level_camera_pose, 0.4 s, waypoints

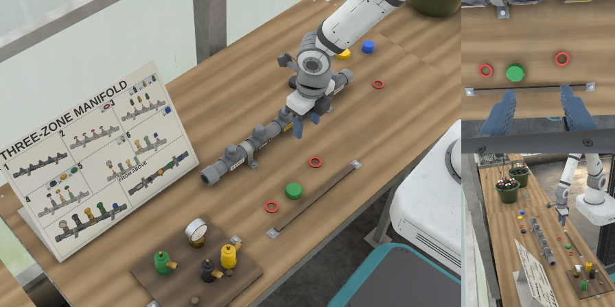R 172 1039 890, 1 100 -1, 71 0 71, 50. Base. Camera 1228, 0 79 61, 100 0 0
R543760473501600499571500571050 B500500500

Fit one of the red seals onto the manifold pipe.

R554794481501600500574500567050
